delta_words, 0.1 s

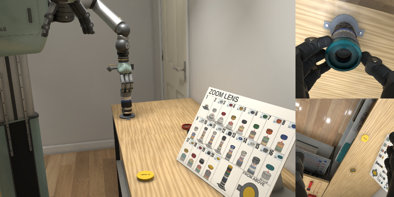R -256 15 1001, 0 100 0, 77 0 64, 126, tips 0 -75 145, 23 74 147, 0 74 147, -23 74 147. L -140 350 1656, 0 100 -1, -31 0 95, 50, tips 0 32 144, 23 -27 146, 0 -35 147, -23 -28 146. Base. Camera 1363, -1 24 97, 100 5 0

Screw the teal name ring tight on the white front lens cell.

R right 0 L right 1 cw 26 close 15t500487497i500503499m500515497r500505499 B500500500
